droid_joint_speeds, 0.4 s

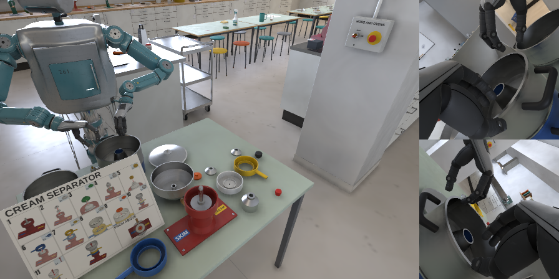R joints 44 28 -55 93 71 -36 -41, 505 2 200, 33 35 -88, 20 88 42, 32, tips 15 24 124, 21 71 125, 4 70 126. L joints 35 51 -63 123 7 -51 52, 450 140 179, 30 -10 -95, -84 43 -32, 32, tips 15 -23 124, 21 -71 125, 5 -70 125. Torso joints 384. Base. Camera 1516 71 824, -73 37 -57, 45 89 0

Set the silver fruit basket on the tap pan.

[-0.06, 0.32, 0.17, 0.12, 0.21, -0.04, 0.05, 0.65, 0.000, 0.000, 0.000, 0.000, 0.000, 0.000, 0.000, 0.000, 0.000, 0.25, -0.39, -0.09, -0.12, 0.07, -0.21, -0.09, 0.66, 0.000, 0.000, 0.000, 0.000, 0.000, 0.000, 0.000, 0.000, 0.000, 0.000, 0.000, 0.000, 0.000]
